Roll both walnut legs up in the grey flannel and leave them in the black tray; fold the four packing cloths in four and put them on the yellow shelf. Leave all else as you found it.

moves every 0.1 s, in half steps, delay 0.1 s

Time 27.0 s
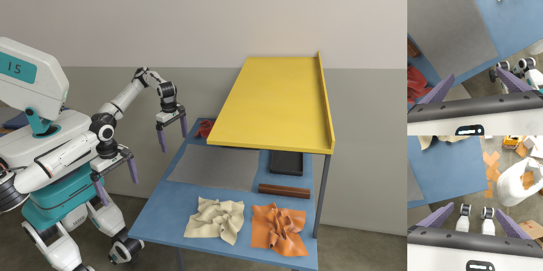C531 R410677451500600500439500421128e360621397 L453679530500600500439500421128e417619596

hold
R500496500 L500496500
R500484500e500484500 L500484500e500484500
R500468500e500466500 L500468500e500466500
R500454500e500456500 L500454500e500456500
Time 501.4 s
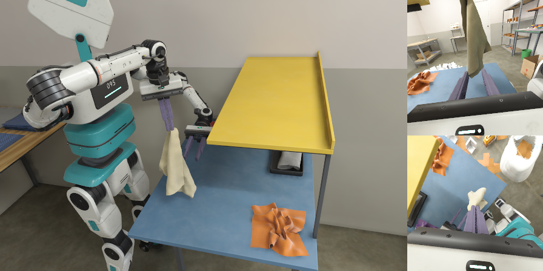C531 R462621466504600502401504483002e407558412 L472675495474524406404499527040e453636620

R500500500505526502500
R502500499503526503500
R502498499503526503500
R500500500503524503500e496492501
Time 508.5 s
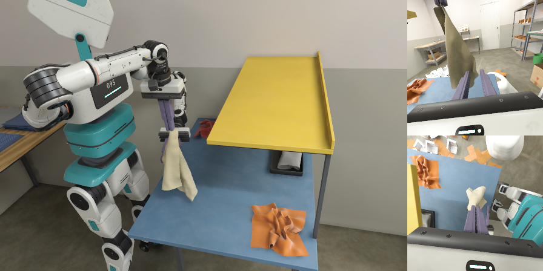C531 R463621466501600507403500523002e405557411 L450667482486521403401500514030e453636620

L493498475
L497500478500502500500
L497500484
L497500491
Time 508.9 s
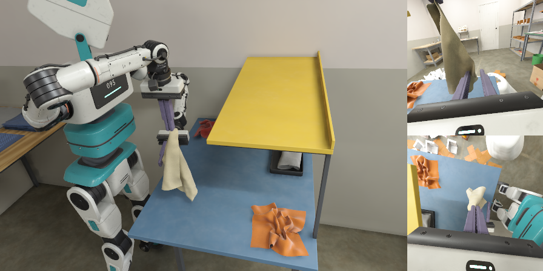C531 R463621466501600507403500523002e405557411 L449667477485520403401500516030e457637615

L498498494
hold
hold
hold
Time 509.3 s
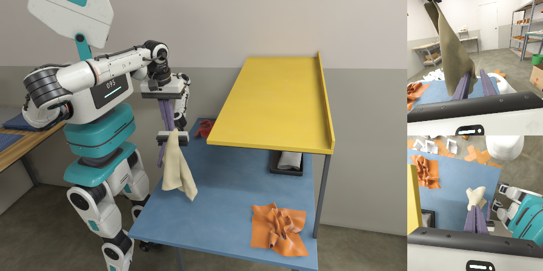C531 R463621466501600507403500523002e405557411 L449667475484520403401500516030e458636613

hold
L500500500500502500490
hold
hold
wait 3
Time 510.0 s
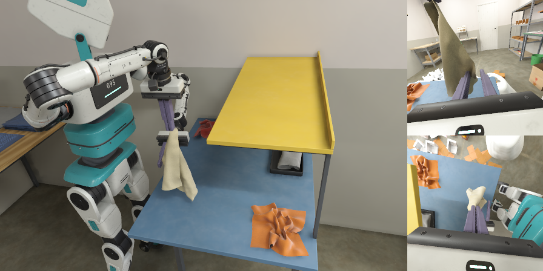C531 R463621466501600507403500523002e405557411 L449667475483521404401500517030e458637613

hold
hold
L500500500500500500492
hold
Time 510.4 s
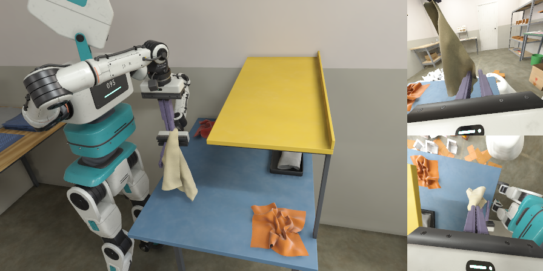C531 R463621466501600507403500523002e405557411 L449667475483520404401500517012e458637613

hold
hold
L500500500500500500494
L500500500500500500494
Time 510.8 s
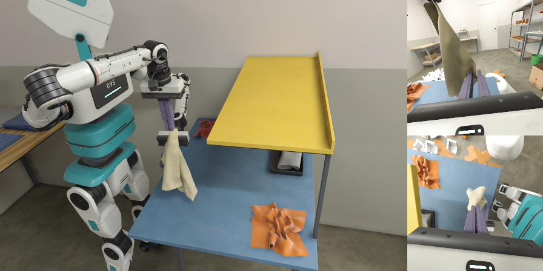C531 R463621466501600507403500523002e405557411 L449667475483520404401500517003e458637613

L500500500500500500495
hold
hold
hold
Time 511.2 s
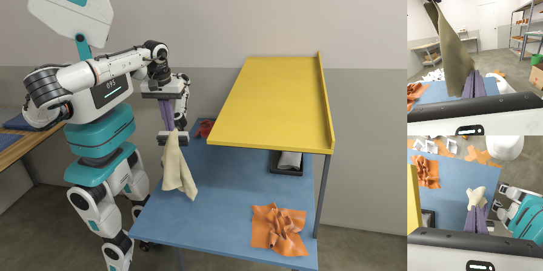C531 R463621466501600507403500523002e405557411 L449667475483520404401500517002e458637613

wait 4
R498502501500502500500 L496500508504504499500e511480502
R498506501 L491500518506510498500e515468507
R498508501 L489498529509514497500e513464514
R498510501498502501500 L487496536511518496500e512462515
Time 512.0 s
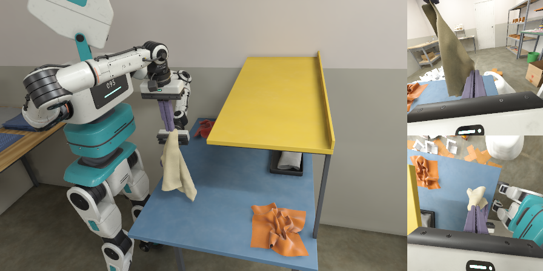C531 R462622466501600507403500523002e405557411 L447667477479524405402501521002e460633614

R498512501 L489496540513524495500
R497514503498502501500 L491492541513526495500
R496516501 L494490542513526495500
R496516501497502499500 L496488544515524495500
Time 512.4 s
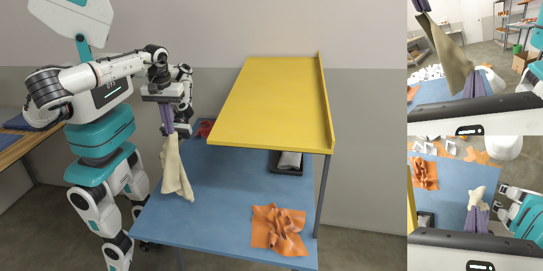C531 R462625466501600506403500525002e406557411 L445665486465534413407501538002e462625617

R498514501 L505488545517520494500
R497514503500504500500 L510488545519516493500
R494518502 L521486548522508490500e503450516
R496520501498502501500 L530482549523502488500e500444519
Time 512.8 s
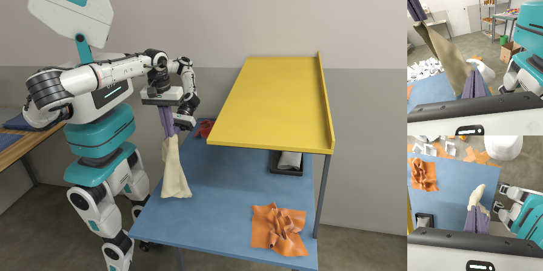C531 R461628467501600505404500527002e406558411 L447663496456547423413500550002e463617620

R496518501498502501500 L536478549524502485500
R497518503498502501500 L538476548524502485500
R497518503498502501500 L535474541524502485500
R494516502498502501500 L528476532525500487500
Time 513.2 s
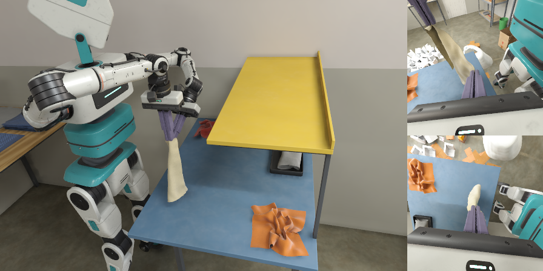C531 R460632467501600503404500528002e407559411 L455658507462564433413501550002e463606624

R496514501 L518480521526494489500
R498514501500502500500 L510482509524490490500
R498512501498502501500 L506482504523488492500
R498512501 L503482503521484495500
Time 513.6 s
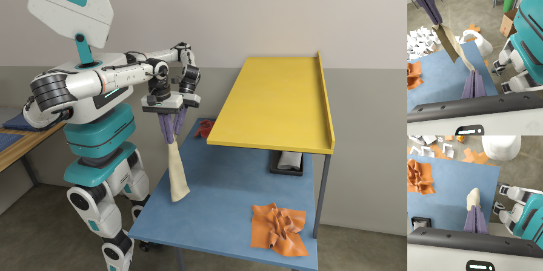C531 R460635467501600503404500529002e408560411 L458654511470577444411499546002e465600623

R496510501 L503484503520482495500
R496510501500502500500 L501484504520482495500
R498510501 L501484504522482497500
R499510503500502500500 L501484504522480497500e519462470
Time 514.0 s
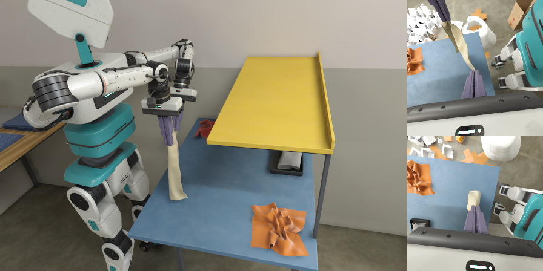C531 R459638467500600502405500530002e408560411 L459649512481587455406497533002e468595618

R499510503 L499484504521480495500e519464468
R496510501e501494504 L498484505521482495500e517468464
R498508501498502501500e502494506 L498486505521482495500
R498506501 L496486508521480495500
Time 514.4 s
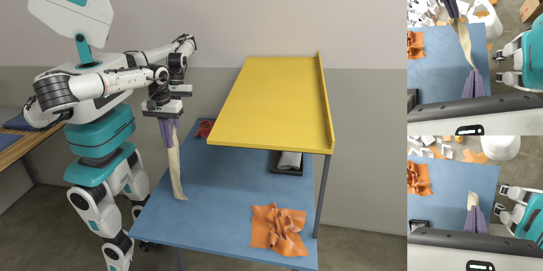C531 R458640468500600501405500531002e409560412 L459646513490594467402496518002e472587611

R498506501 L494488508520480495500
R498506501 L492488507520482497500
R500506500 L492490507520484497500
R500504500498502501500 L492490507518484496500
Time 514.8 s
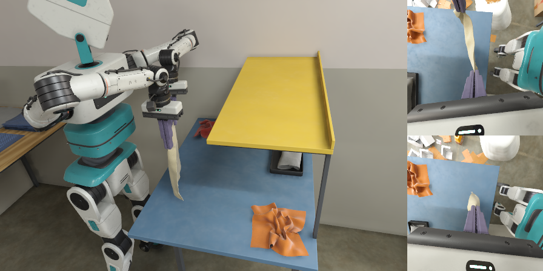C531 R458641468500600501405500531002e409561412 L457643514497598481400498503002e475580602

L493494505513488495500
R500500500 L495496504508492497500
L496498501504496501500
hold
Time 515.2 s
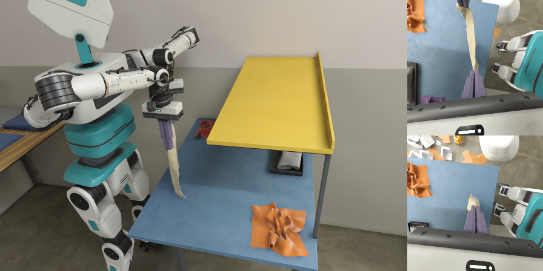C531 R458642468500600500405500532002e410560412 L456642515501599490400500495002e477576595

L500500500500500500500
hold
hold
hold
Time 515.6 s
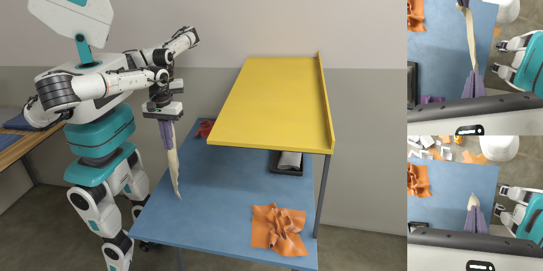C531 R458642468500600500405500532002e410561412 L456642515501599490400500495002e477576594

hold
hold
hold
hold
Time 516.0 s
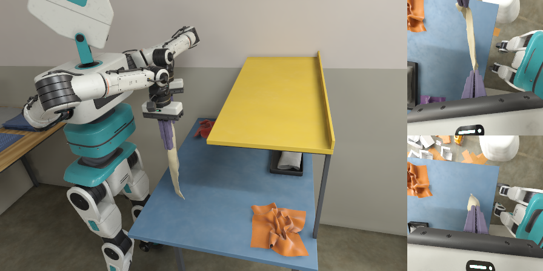C531 R458642468500600500405500532002e410561412 L456642515501599490400500495002e477576594

hold
hold
hold
R500502500 L500502500
R500510500 L500510500
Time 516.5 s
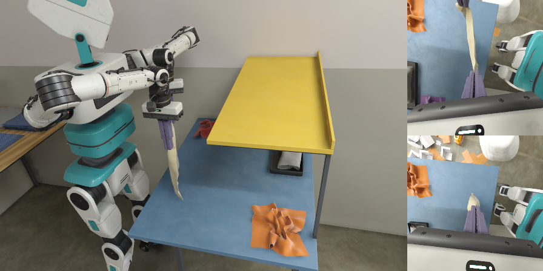C531 R458642468500600500405500532002e410561412 L456642515501599490400500495002e477576594

R500520500 L500520500
R501530502 L500530500
R503538501 L502538499
R504546501501500497500 L506544500499500498500
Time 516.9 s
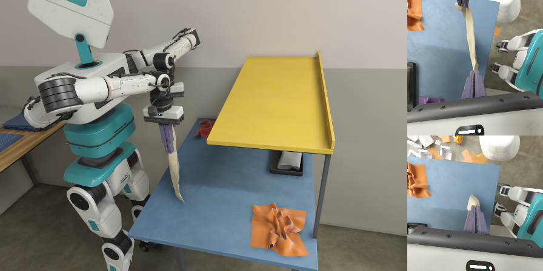C531 R458647468500600500405500532002e411562412 L456647515501600490400500495002e477578594

R511550500501498496500 L511548502499500496500
R526550502499500492500 L526548502500500494500e503516503
R541548503501500491500 L539550503501500491500
R552550503501500491500e524522515 L552550503501500491500
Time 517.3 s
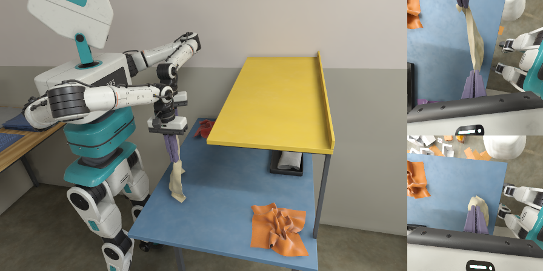C531 R462658468504600500405503532002e414567413 L460658516504599490400504496002e478582594

R558550501500500489500 L558550503499498490500
R558548503500500489500 L558548503499498490500
R554550502500500489500 L554548502499500490500
R551550501500500489500 L551550501501500491500
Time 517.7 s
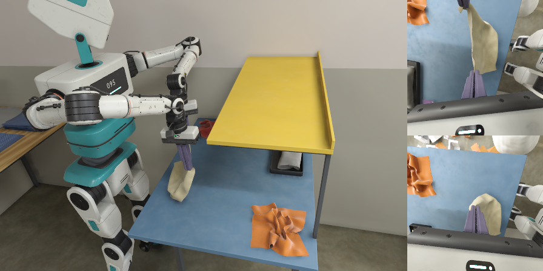C531 R474669469510600501406509531002e420573416 L472669516510599490401510495002e479588595

R549550502501500491500 L549550502501500491500
R549550502501500491500 L549550502499500492500
R549550502501500491500 L549550502499500492500
R548548504499500492500e521532524 L547548502499500492500e502516495
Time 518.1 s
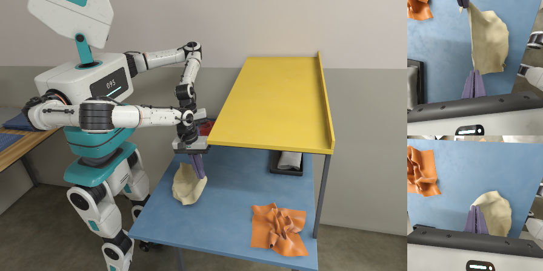C531 R485680469516599501406515531002e425582420 L483680517516598491401515495002e479593595

R547546502499500492500e520530527 L547548502501500491500
R547546502501500491500e516534522 L547546502499500492500
R547546502501500491500 L547546502499500492500
R547546502499502492500 L547544502499500492500
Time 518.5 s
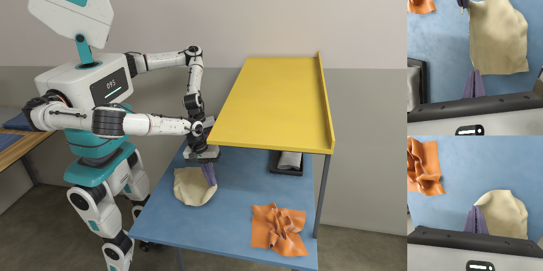C531 R496690470521598502407519531002e429590425 L494690517521597491402521495002e480598594

R547546502499500492500 L547546502500500494500
R547542501499500492500 L546542503500500494500
R542538500500500494500 L543538502500500494500
R537530502500500494500 L537530502500500494500
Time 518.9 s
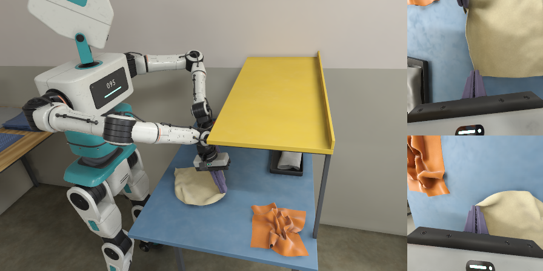C531 R506700470525597501408524532002e433599432 L504700518526596491403525496002e480603592

R530524502 L530524502
R524518502 L524518502
R520514502 L520514502
R513510500 L513508500
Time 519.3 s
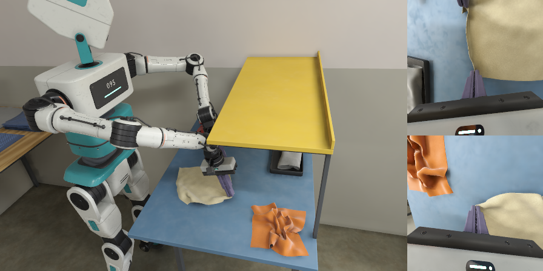C531 R512705471527596501409525532002e434606437 L510705518527596491404527496002e480606590

R508504499501500497500 L506504500
hold
hold
hold
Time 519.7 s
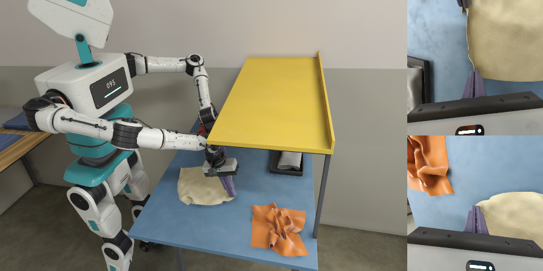C531 R513706471528596502409526532002e434608439 L511706518527596491404527496002e480607590

hold
R502502499498500501532 L502500499499500498532
hold
hold
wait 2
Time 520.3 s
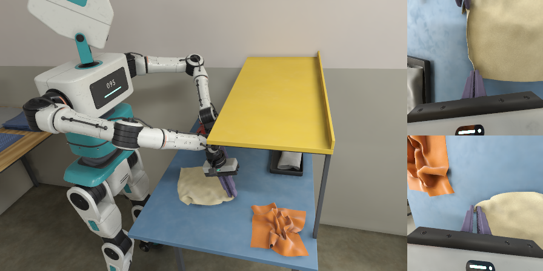C531 R514706471528596501409526531021e434609440 L511706518528595490404528496010e480607590

R500498500501500502500
hold
R500498500 L500496500
R498488501500498500500 L500486500
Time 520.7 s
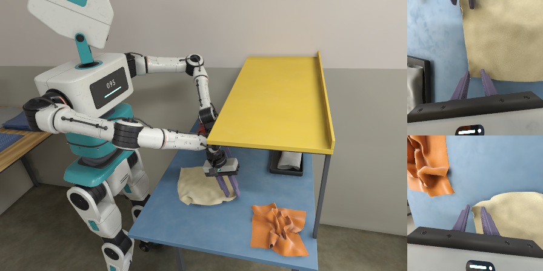C531 R514706470527596501409525532034e434609440 L511706518528595491404528496034e480607590

R496474501498496501500 L497474499
R494462500497494499500e500464487 L493464498e501476504
R491460499497490499504 L491460499500498500504
R490470497496482501500 L490470501
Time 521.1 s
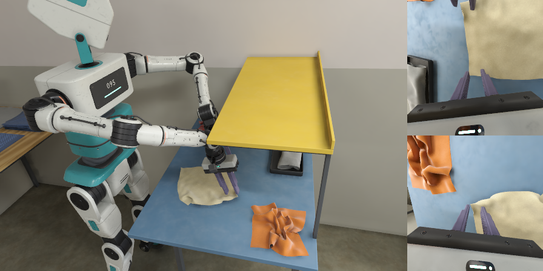C531 R513701471527596501408526529034e434604438 L511701518528595490404528496034e480604591

R489484500495472504500 L489484500501500502500
R489490500492466503500 L490492501501500504500
R489492500492464503500 L490492501501500504500
R489492500492464503500 L487492500501500504500
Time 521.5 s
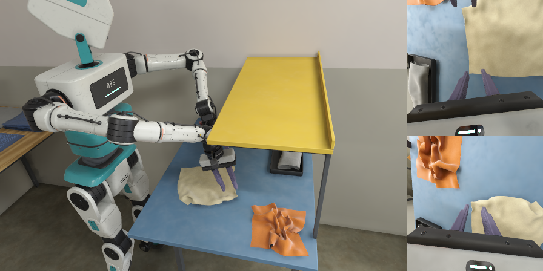C531 R511696470526597502404526510038e434601434 L509696518527596491404527495038e480601592

R487494498492464503500 L487492500501500504500
R487494498492464503500e497488492 L487492500501500504500
R487494498492466503500 L485494501501500504500
R487494498492466503500 L485494501501500504500
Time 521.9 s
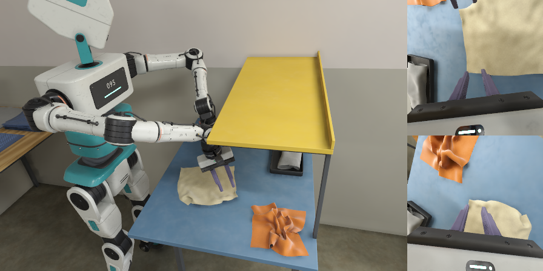C531 R508695470524597503405524481038e433599432 L506695518525597492403524495038e480600592

R485494499492466503500 L485494501501500504500
R486494496492464503500 L485496501501500504500
R486496496492464503500 L486498503501500504500
R485498499492466503500 L486498503
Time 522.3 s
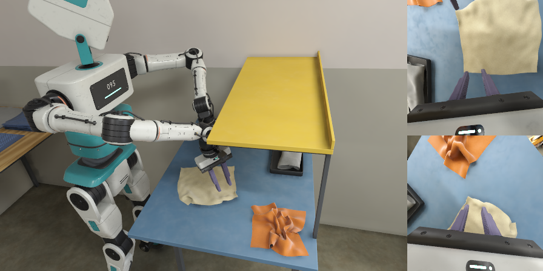C531 R505693470521598504413521456038e432598430 L503693518522597493403522496038e480600593

R485496499492466503500 L485496501501500504500
R484496497492466503500e499490496 L485496501e501490496
R486496496492466503500 L485496501501500504500
R486498496492464503500 L485498501501498504500
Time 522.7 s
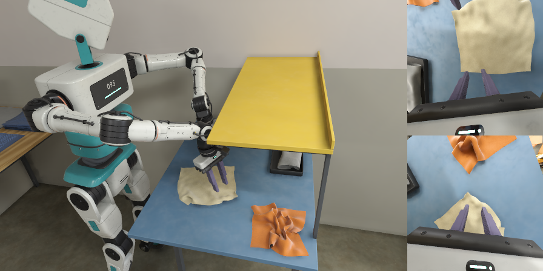C531 R502693469518598503427516433038e431597429 L499693519520598494402520496038e480599593

R486500496492464503500 L485498501501498504500
R487498498492466503500 L485498501501500504500
R487496498492466501500 L487498500
R488498496492464501500 L487498500501500504500
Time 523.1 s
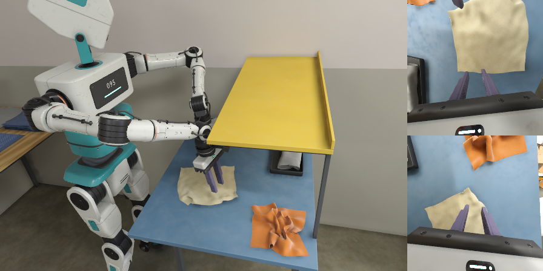C531 R499692469516599502448510416038e431596428 L496692519517598495402517495038e480598592

R488498496492464503503e500490500 L487498500501500504503
R488498496493466505500 L489498500501500504500
R489498498494466502500 L490498501
R490498497496464501500 L489498500501500502500
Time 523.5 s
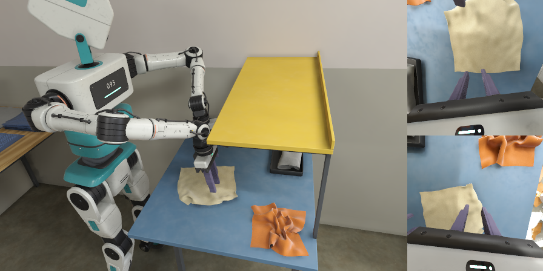C531 R496692468514599501472505404038e430595427 L494692519515599495401515495038e480598592

R490498497496464501500 L489498500501500504500
R491498499497464503500 L489498500
R491498499499464503500 L490498501501500502500
R490498497499464503500 L489498500501500502500
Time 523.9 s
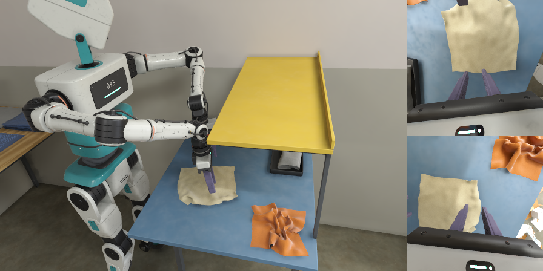C531 R494691467513599501496502400041e429595425 L492691519513599496401513495041e480598592

R489500498496464501500 L489498500501500504500
R489500498496466501500e499494496 L489498500501500504500
R490498497498466501500 L491498499
R490496497499464503500 L491498499501500502500
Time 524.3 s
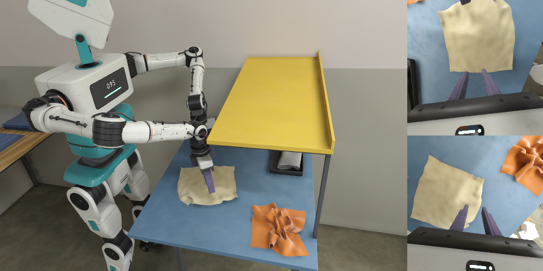C531 R491691467511599503526500403041e429595423 L489691519511599497401511495041e480598592

R490498497497464503500 L489498500501500504500
R492500496496464501500 L489498500501500504500
R490500497496464501500 L492500501
R490498497497464503500 L491500499501500502500
